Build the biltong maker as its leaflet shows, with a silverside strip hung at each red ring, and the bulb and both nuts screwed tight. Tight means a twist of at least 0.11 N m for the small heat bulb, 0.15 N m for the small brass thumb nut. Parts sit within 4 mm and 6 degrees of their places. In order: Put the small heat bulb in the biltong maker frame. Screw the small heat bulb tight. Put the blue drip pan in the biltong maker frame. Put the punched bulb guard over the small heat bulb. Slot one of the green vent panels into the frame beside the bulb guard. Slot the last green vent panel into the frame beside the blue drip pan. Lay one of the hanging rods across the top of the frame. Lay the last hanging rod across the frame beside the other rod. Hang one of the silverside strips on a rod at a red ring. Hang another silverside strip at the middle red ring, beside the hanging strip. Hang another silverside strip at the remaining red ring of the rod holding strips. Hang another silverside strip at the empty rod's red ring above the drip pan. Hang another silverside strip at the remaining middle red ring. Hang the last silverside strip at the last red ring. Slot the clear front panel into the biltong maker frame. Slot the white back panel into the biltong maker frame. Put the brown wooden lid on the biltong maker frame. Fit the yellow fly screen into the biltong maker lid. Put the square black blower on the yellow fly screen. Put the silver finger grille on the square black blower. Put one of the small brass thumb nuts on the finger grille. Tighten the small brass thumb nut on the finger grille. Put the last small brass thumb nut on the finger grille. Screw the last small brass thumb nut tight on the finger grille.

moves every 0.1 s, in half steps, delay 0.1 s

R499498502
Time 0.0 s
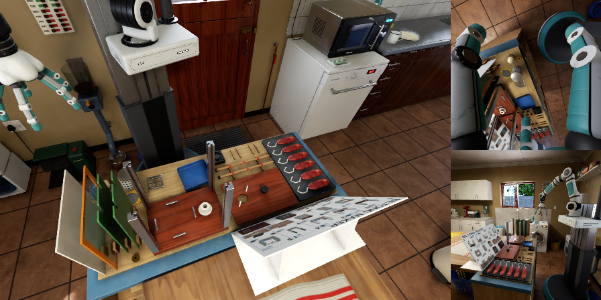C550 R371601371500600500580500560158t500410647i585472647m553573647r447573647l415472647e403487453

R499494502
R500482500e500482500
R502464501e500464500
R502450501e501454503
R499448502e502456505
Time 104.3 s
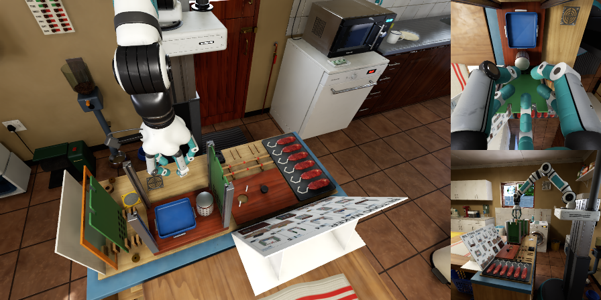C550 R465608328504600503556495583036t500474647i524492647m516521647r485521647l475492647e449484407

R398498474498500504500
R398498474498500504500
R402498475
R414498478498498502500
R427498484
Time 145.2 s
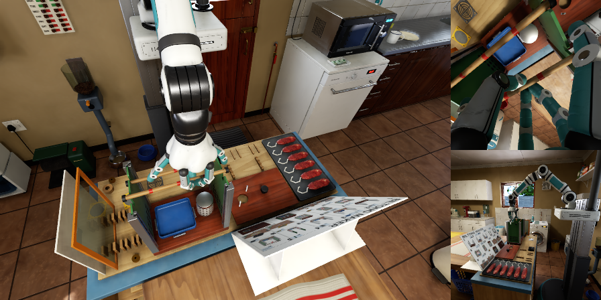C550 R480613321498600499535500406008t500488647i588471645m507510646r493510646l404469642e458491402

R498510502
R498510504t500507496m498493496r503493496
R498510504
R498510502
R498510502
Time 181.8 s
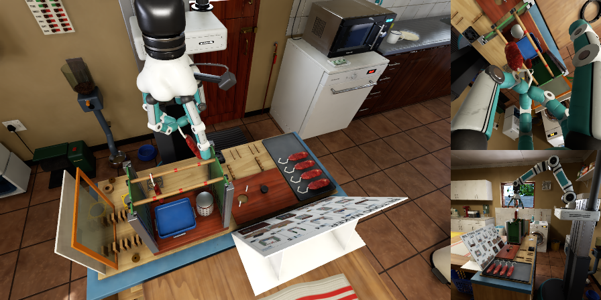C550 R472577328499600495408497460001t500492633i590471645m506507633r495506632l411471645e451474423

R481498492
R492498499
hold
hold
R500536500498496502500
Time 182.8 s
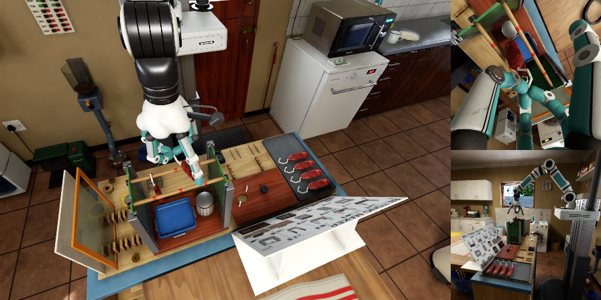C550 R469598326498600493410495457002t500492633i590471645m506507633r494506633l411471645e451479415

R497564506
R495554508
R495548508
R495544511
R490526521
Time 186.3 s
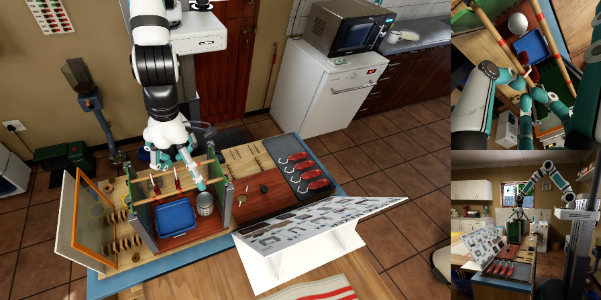C550 R466612334499600492410495457014t500485632i612464630m509512633r491512633l387463629e451481412

R500464502
R498488502
hold
hold
R529500509500502500500
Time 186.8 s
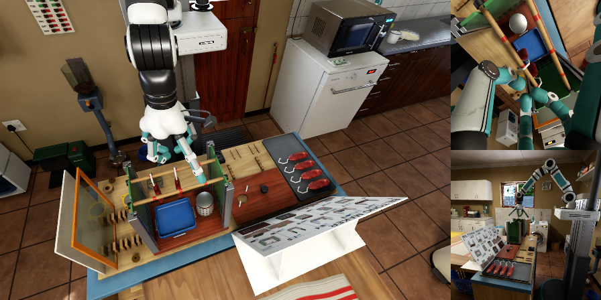C550 R466605334499600492410495457014t500485632i612464629m509512633r491512633l387463629e450478416

R560502519500504500500
R588506526500506500500
R600510527500508498500
R603516532500508498500
R599522535500506498500
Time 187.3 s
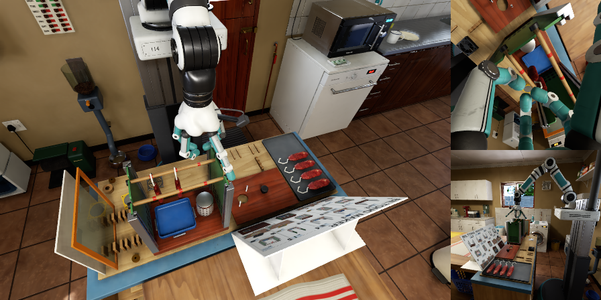C550 R488608340498600493408495462014t500485632i612464629m509512633r491512633l387463629e460479416

R592530543
R587540548
R579550551500498496500
R573558552500496496500
R568562554500496496500
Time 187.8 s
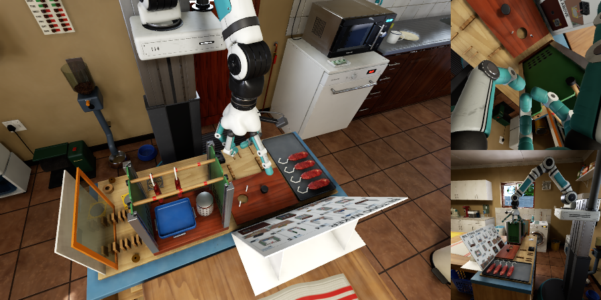C550 R510618351499600493407496463014t500485632i612464629m509512633r491512633l387463629e470483416

R566564556502494498500
R566564556502494498500
R566564556
R564564556500498498500
R564566556
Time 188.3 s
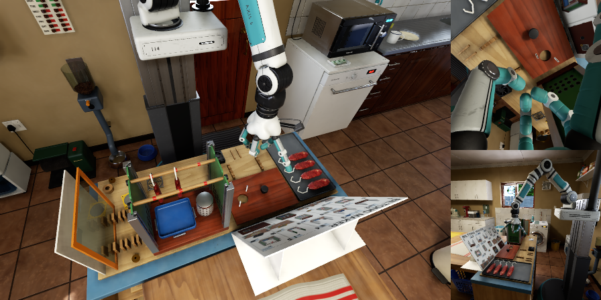C550 R529636365500600494409497459014t500485632i612464629m509512633r491512633l387463629e484492415

R564566554500500496500
R564566554
R564568554500502498500
R564568554500504498500
R564568554500506496500
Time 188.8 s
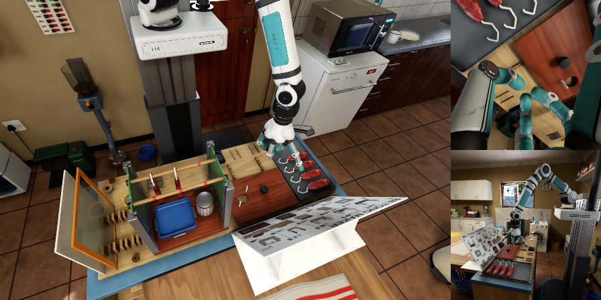C550 R547655380501600494408498460014t500485632i612464629m509512633r491512633l387463629e500505417

R561566551500506496500
R553560546500506498500
R544550537500504498500
R533536528500504498500
R520522518
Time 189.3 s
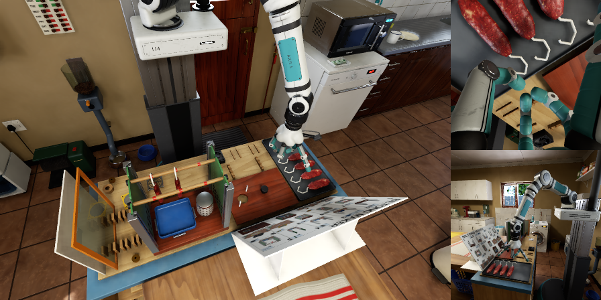C550 R562671391501600494407499465014t500485632i612464629m509512633r491512633l387463629e512521422

R509510511
hold
hold
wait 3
R496496500
hold
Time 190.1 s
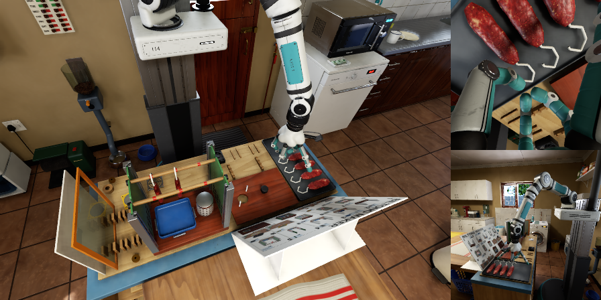C550 R564674393502600494406500465014t500485632i612464629m509512633r491512633l387463629e514525423

hold
hold
R500526502
R500550502
R500552502
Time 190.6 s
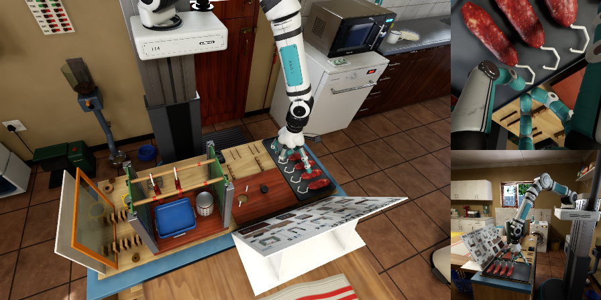C550 R564677393502600495406500465014t500485632i612464629m509512633r491512633l387463629e515527423

R500534500
R498520502
R496510502
R500502502
R502502504
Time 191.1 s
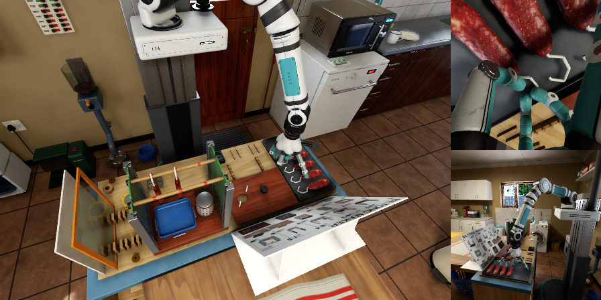C550 R565684393502600494406500465013t500485632i612464629m509512633r491512633l387463629e516534422

R506502505
R504500504t500499501
R502494504t500498502
R496488502
R484486496
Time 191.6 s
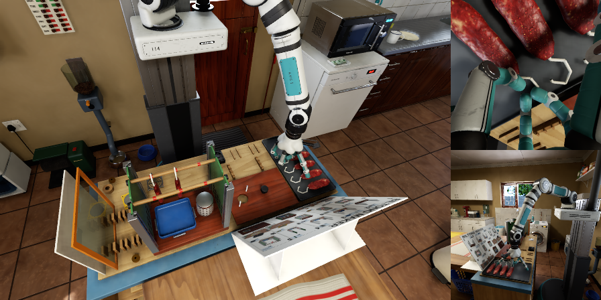C550 R566684393502600495406500465014t500485633i612464629m509512633r491512632l387463629e517535422

R471488493
R473498493t500501499
R482510496
R492514499502500500500
R498512502504500500500
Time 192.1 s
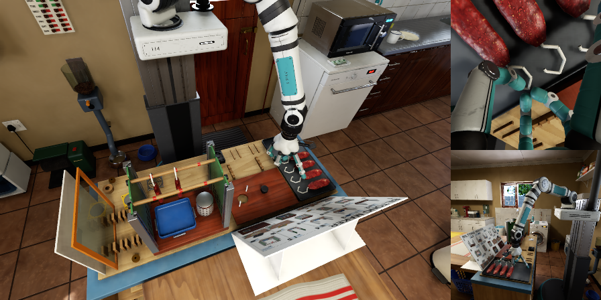C550 R561684392502600495406500465014t500485632i612464629m509512633r491512632l387463629e515533421

hold
Rr499501501
R496502502m500501500
Rr499502502
Rt500501500m498499500r500500501
R496502502t500505500m497497500r502498501
R494502499
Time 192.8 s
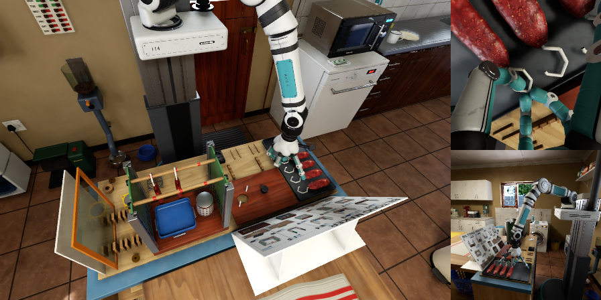C550 R562685392501600496406500465011t500486632i612464629m508511632r492510631l387463629e515534420

R494502499500500500500t500505500m497496500r502498501
Rt500505500m497496500r503498501
Rt500505500m497496500r503498501
Rt500501499m499500499r501501500
R496502502t500502497i497501503m498498497r502499498l503501503
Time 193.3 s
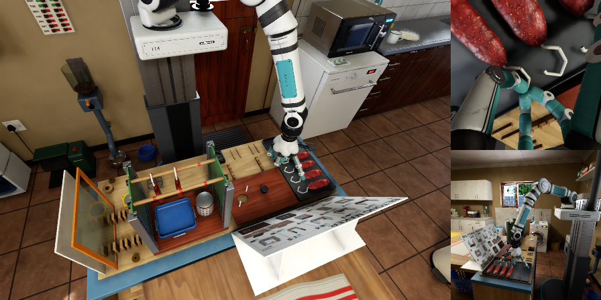C550 R561685391501600496406500465002t500492634i612464629m506507634r494507633l387463629e515534420

Rt500503496i494502505m498498496r502499497l506502505
R494502501l506502505
Ri494502505m498498498l506502505
Ri494502505l506502505
R494496501
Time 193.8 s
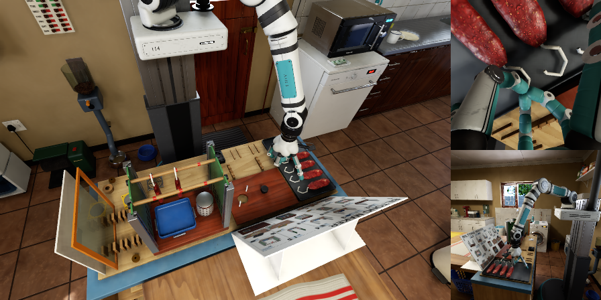C550 R561685391501600496406500465002t500492632i606466635m506507632r494507631l392465634e515534420

R492478501i494502504l506502505
R494456499i494502504l506502505
R502438502500500500500i493502504l506502504
R509432507i493502504m498499499l503501502
R521430510i493502504
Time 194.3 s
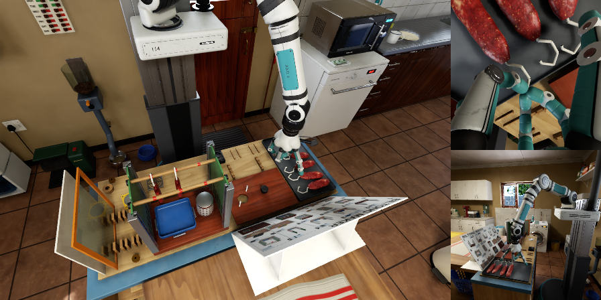C550 R561676392501600497406500465002t500491633i598468640m505506631r494507631l401468640e514527420

R533430514i495502503l502501501
R542434517
R548440519i500499500m499500500r501500500
R552448522
R552456522i502499499m499500501l501500500
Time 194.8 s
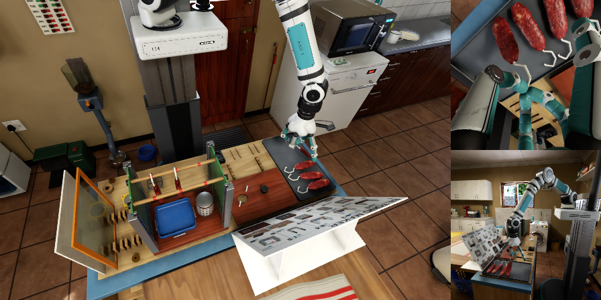C550 R572659396501600496406500465001t500491633i592470644m505506631r494507630l403469642e513517426

R548468519t500504496i501500500r501499500l502500501
R540478517i499501500l503501501
R535484514t500505496i498501501l504501502
R529484513
R515478508t500504497
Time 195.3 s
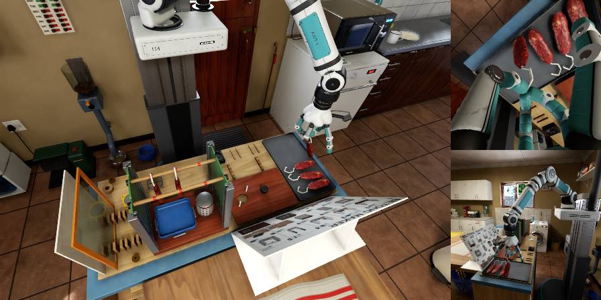C550 R584653400501600497406500465002t500492632i592470644m505507633r494508632l407470643e516518431

R502468504t500503498i502499499m500498499l498500499
R492458499t500502498i504499498l496499498
R490456499i504499497l496499498
R492470499i504499498l496499498
hold
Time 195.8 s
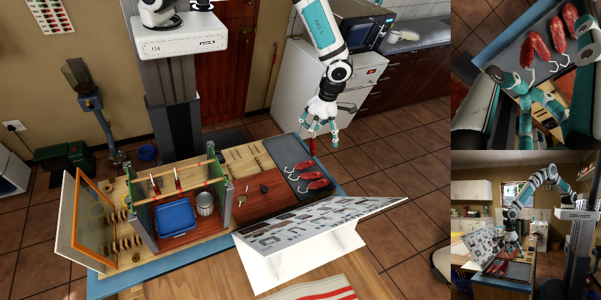C550 R585644400501600497406500465002t500492632i595469642m505507633r494507632l404469642e514513432

hold
hold
R474482485
R447464470502500500500
R428450456
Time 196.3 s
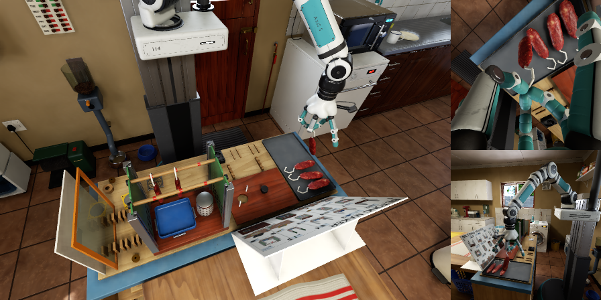C550 R581642398501600497406500465002t500492632i598468641m505507633r494507632l403469641e512511432

R419446451502500498500
R417444448502500498500
R417444448504500500500
R417444448t500503498i499500500m499497498r502498498l501500501
R415444448502500502500
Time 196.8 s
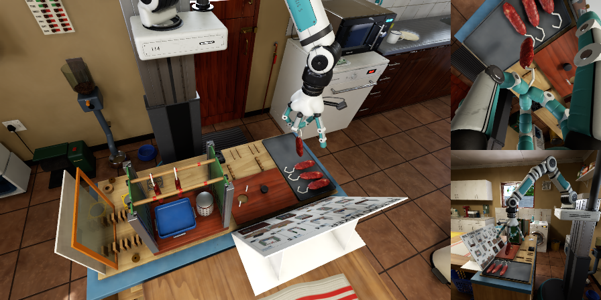C550 R561628385502600500406502465002t500492632i598468641m505507633r494507632l403469641e498496426

R415444448502500500500i499500500l501500500
R415442446504500500500l499500499
R415442446l500500499
R415444448502500500500
R415446450504500500500i499501501l502500501
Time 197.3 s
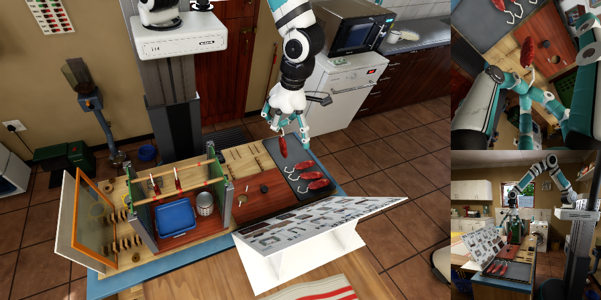C550 R539613370502600502406503465001t500492632i596469641m506507633r494507632l403469641e483485424

R415444448504500500500i497501502m498497498r502497498l503501502
R415444448504500500500m499497498
R415444448504500500500r502498498
R415446448504500500500
R415446448504502500500i499500501r502497497l501500501
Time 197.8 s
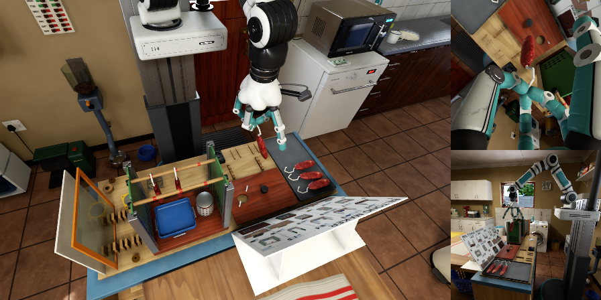C550 R517599356503600506406505465001t500492632i594470643m506507633r495507632l406470643e469478423

R415446450504502500500i498501501r502498498l502500501
R413444450504500500500m498497498
R413446450504500500500r502497497l502501501
R417448450504502500500i499500500r502498497
R427454456506506503500
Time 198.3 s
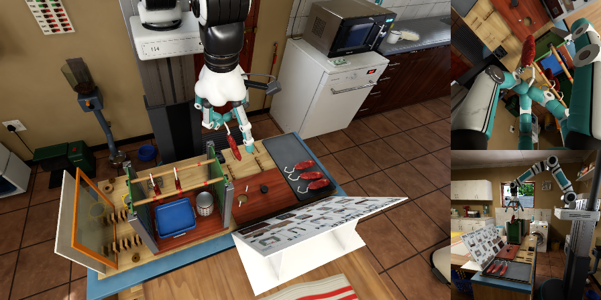C550 R494585342504599510406507467001t500492632i591470644m506507633r494507632l408470644e458476421

R436462461506510503500
R451474470504510502500t500502498i502499499m499498498r502498498l498499499
R466484482502508502500i504499498r501499499l497499498
R483490492500506500500i504499498l496499498
Ri504499498l497499498
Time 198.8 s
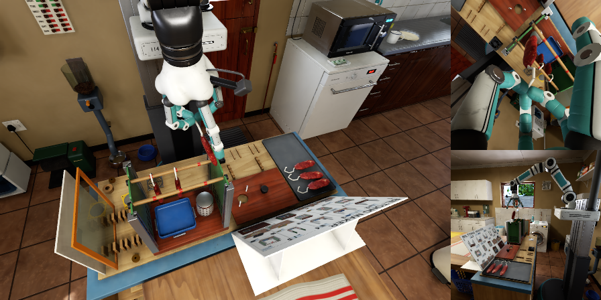C550 R481577334503599513404506474001t500492632i593470643m506507633r494507632l407470643e454477417

hold
hold
hold
hold
R498500504
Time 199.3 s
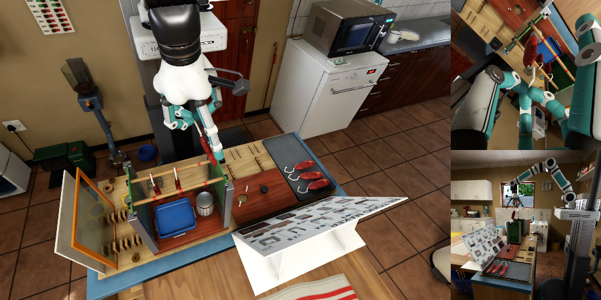C550 R481577334504599513404507475001t500492632i596469642m506507633r494507632l405469642e453477417

hold
hold
hold
R497536512504506500500
R496574520506512499500
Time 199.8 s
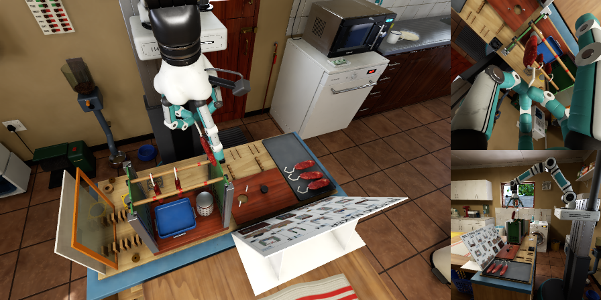C550 R481578334504599513403507475001t500492632i596469642m506507632r494507632l404469642e453477417

R497594512504510498500
R498592502m498498498r502499499
R498588498t500503498i498500501m498497498l501500501
R498580498i497501502r502498498l503501502
R498564498i495502502l504501502
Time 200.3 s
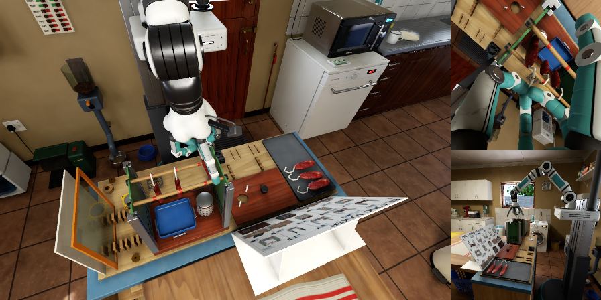C550 R481602336505599516402508481001t500492632i595469642m506507632r495507632l405469642e455483409

R500548498i496502502l504501502
R500540500i497501502l504501502
R498538502t500502499i500499500m498498498r502499499l501500500
R492528515i502499499l498499499
R487516529i504499498l496499498
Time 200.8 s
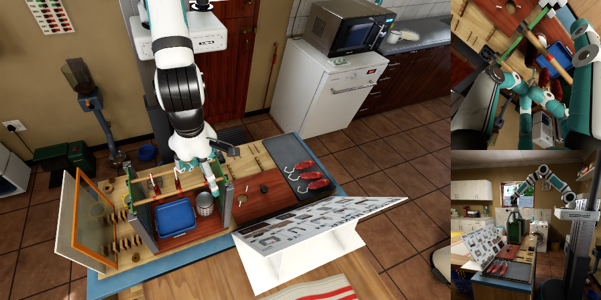C550 R482615335505599516402508481001t500492632i591470644m506507633r495507632l410470644e457489403

R486512531i504499498l495499498
R489516525
R497518512
R504516500
R504512496i502500499l500500499
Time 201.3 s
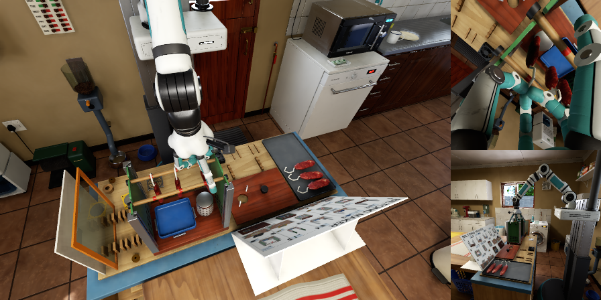C550 R480620340505599515402508481001t500492633i595469642m506507633r495507632l404469642e457489404

R500508500
R498504502
hold
R498498502
hold
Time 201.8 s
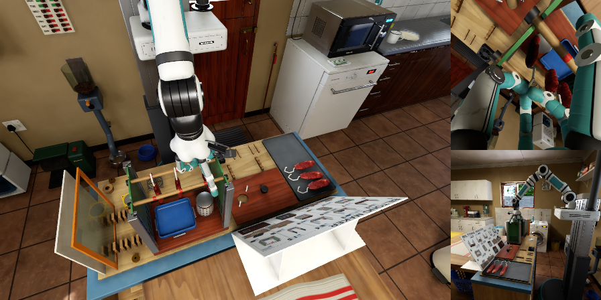C550 R481622340505599516402508481001t500492633i597469642m506507633r495507632l404469641e457490402

Rt500501499m499498499r501499499
Rm500499500
Rt500499500m500501500r500501500
Rr499501500
Rt500499500m501501500r499501500
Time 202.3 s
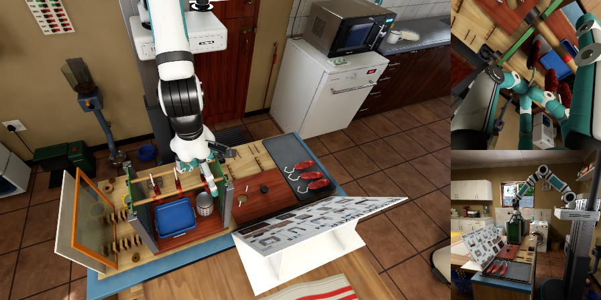C550 R481622340505599515402508481003t500491633i597469642m506507633r494508632l404469641e457490402

Rt500498500i501500499m501502500r499502500l499500499
Rt500496500m502503500r498503500
Rt500495500i507497495m502504500r498504500l493498496
Rt500496500i510496493l492497495
Ri512496491l488496492
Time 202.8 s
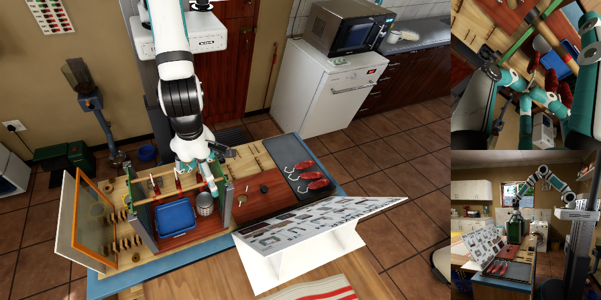C550 R481622340505599515402508481011t500487633i600468639m508511633r492511632l400468639e457490402

Rl490496493
Ri506498495l492497494
R498496502
R498486502i503499498
R498472502
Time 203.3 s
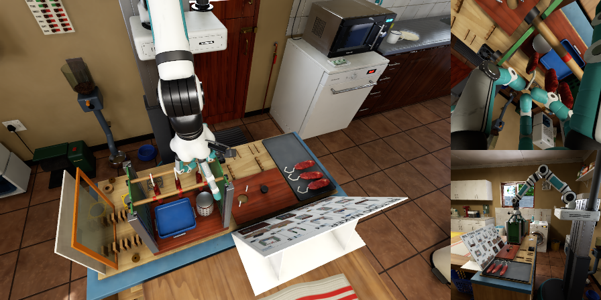C550 R481621340505599515402508481014t500485633i612464630m509512633r491512632l388463630e457490402

R498454502
R498440504
R498436502
R498442502
R498464502502500500500
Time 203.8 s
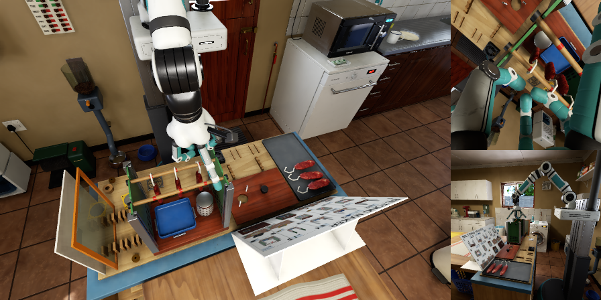C550 R481608340505599515402508481014t500485633i613464629m509512633r491512632l388463630e456484408

hold
hold
hold
R498502502502496484500t500498500m501501500r499501501
R498504502502492468500t500495500m503504500r497504501
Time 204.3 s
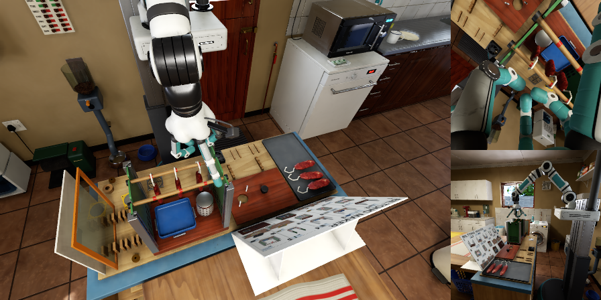C550 R481605340506599516402509480014t500485633i613464629m509512633r491512632l388463630e455483409

R494508501501490458500t500492500m505507500r495507500
R496508502499490454500t500491500m506508500r494508500
R496508500499490458500
R498506500500492464500
R500504502499494472500
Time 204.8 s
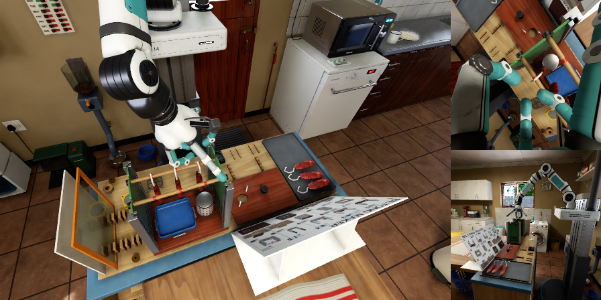C550 R481607340539590519414543472035t500475633i613464629m515520633r485520633l388463630e448485406

R498502502498496482500
R498500502499498490500
hold
hold
R500524504
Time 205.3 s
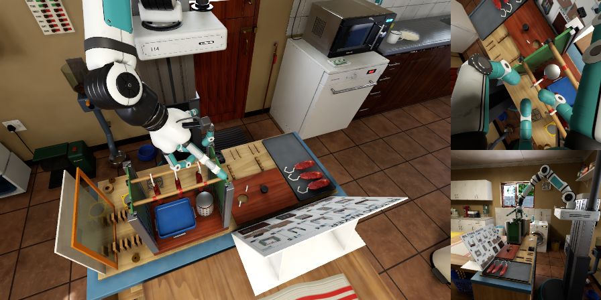C550 R482608340549585519421553469036t500474633i613464629m516521633r485521633l388463630e445487404

R500548504
R500554502
R498544502
R498534502
R500524504
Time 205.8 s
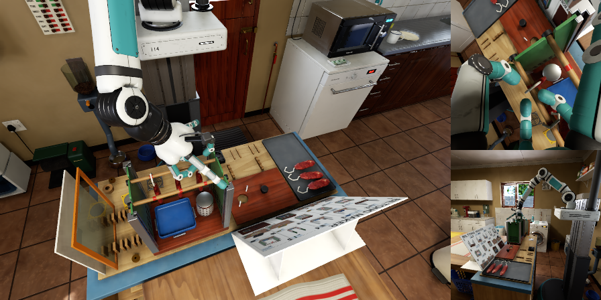C550 R482619340549585520421553470036t500474633i613464629m516521633r485521633l388463630e445492399

R502512504
R504502504
R506498505
R506498505
R504498502
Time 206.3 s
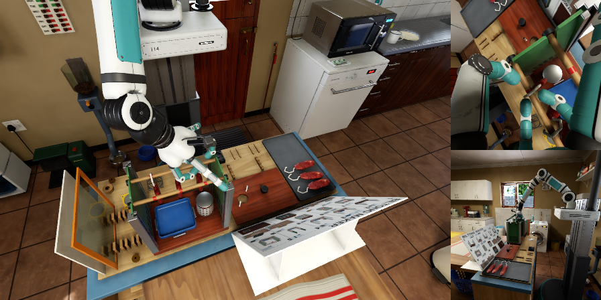C550 R483622341549585519421553470036t500474633i613464629m516521633r485521633l388463630e446493397

R500498502
R492498499
R486496498
R488486499
R496476502
